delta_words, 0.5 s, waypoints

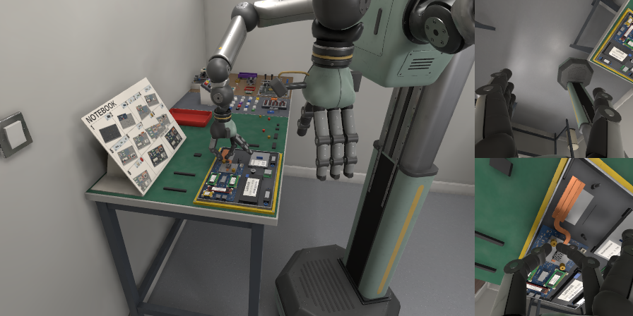R -48 566 940, 1 100 0, 93 0 36, 6, tips 0 -12 145, 23 101 130, 0 11 146, -23 98 133. L 143 261 467, 0 100 0, -17 0 98, 126, tips 0 76 145, 23 -74 147, 0 -74 147, -23 -74 147. Base. Camera 620, 0 52 85, 100 0 0

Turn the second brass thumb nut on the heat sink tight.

R near 1 ccw 63 close 5t500507499i500499501m500492498r500503498 L right 0 tipaway 0 B500500500
